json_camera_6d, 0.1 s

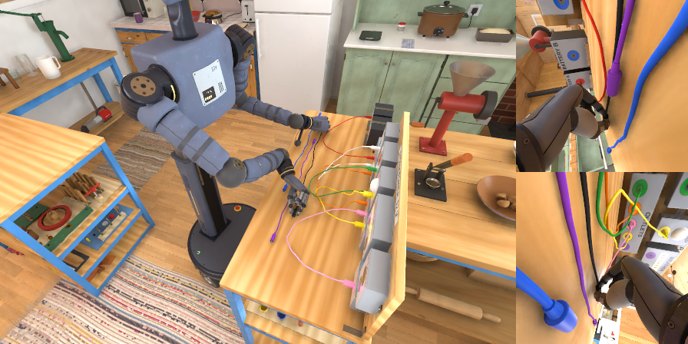R 142 150 1004, -25 96 -13, 92 19 -33, 0, tips 14 35 124, 16 57 126, 7 44 71, -10 40 62, -21 39 56. L 340 -229 1368, 35 -14 92, -93 -18 33, 0, tips 14 -35 124, 16 -57 126, 6 -44 71, -10 -40 63, -21 -39 56. Base. Camera 1691, -7 -71 -70
{"right": {"position": [0.142, 0.150, 1.004], "rotation": [0.294, 0.203, 0.934, 0.923, 0.193, -0.333], "gripper": 0.000, "thumb": [0.014, 0.035, 0.124], "index": [0.016, 0.057, 0.126], "middle": [0.007, 0.044, 0.071], "ring": [-0.010, 0.040, 0.062], "little": [-0.021, 0.039, 0.056]}, "left": {"position": [0.340, -0.229, 1.368], "rotation": [-0.122, 0.974, 0.193, -0.927, -0.181, 0.328], "gripper": 0.000, "thumb": [0.014, -0.035, 0.124], "index": [0.016, -0.057, 0.126], "middle": [0.006, -0.044, 0.071], "ring": [-0.010, -0.040, 0.063], "little": [-0.021, -0.039, 0.056]}, "base": [0.000, 0.000, 0.000]}

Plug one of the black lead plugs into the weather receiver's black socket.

{"right": {"position": [0.142, 0.151, 1.004], "rotation": [0.293, 0.201, 0.935, 0.923, 0.194, -0.332], "gripper": 0.000, "thumb": [0.016, 0.052, 0.118], "index": [0.019, 0.037, 0.118], "middle": [0.007, 0.044, 0.068], "ring": [-0.010, 0.040, 0.059], "little": [-0.020, 0.039, 0.055]}, "left": {"position": [0.339, -0.229, 1.369], "rotation": [-0.125, 0.974, 0.191, -0.928, -0.182, 0.325], "gripper": 0.000, "thumb": [0.016, -0.053, 0.118], "index": [0.019, -0.038, 0.119], "middle": [0.006, -0.044, 0.069], "ring": [-0.010, -0.040, 0.060], "little": [-0.020, -0.040, 0.055]}, "base": [0.000, 0.000, 0.000]}
